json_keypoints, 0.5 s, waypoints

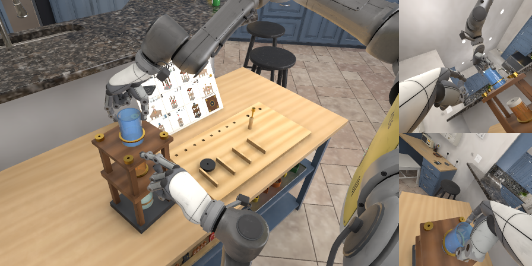R 661 75 383, 0 0 -100, 80 60 0, 36, tips 13 14 134, 17 84 135, 7 48 68, -12 46 60. L 495 171 329, 86 6 -50, -50 -3 -87, 0, tips 27 -85 102, 31 -118 131, 5 -44 70, -11 -40 63. Base. Camera 186 463 836, 42 -64 -65, -83 -56 2
{"right": {"points": [661.3, 74.8, 503.0, 639.0, 57.9, 383.0, 683.8, 91.8, 383.0], "thumb": [12.5, 13.6, 133.8], "index": [16.5, 83.5, 135.3], "middle": [6.7, 48.4, 67.8], "ring": [-11.5, 46.1, 60.4]}, "left": {"points": [391.8, 163.5, 388.6, 490.4, 170.4, 319.9, 500.4, 171.1, 337.2], "thumb": [27.2, -85.2, 102.2], "index": [31.1, -118.3, 130.9], "middle": [5.4, -43.6, 69.9], "ring": [-10.8, -40.3, 63.3]}, "base": [0.0, 0.0, 0.000]}

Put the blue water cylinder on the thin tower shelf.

{"right": {"points": [661.2, 74.2, 485.6, 644.9, 61.8, 365.6, 677.8, 86.8, 365.6], "thumb": [15.5, 35.6, 130.8], "index": [18.6, 61.9, 131.3], "middle": [6.7, 48.2, 68.1]}, "left": {"points": [391.9, 163.5, 388.6, 490.5, 170.4, 319.8, 500.5, 171.1, 337.1], "thumb": [27.5, -85.2, 101.9], "index": [30.5, -117.6, 131.6], "middle": [5.5, -43.4, 68.8], "ring": [-10.8, -40.3, 63.7]}, "base": [-0.1, 0.1, 0.000]}
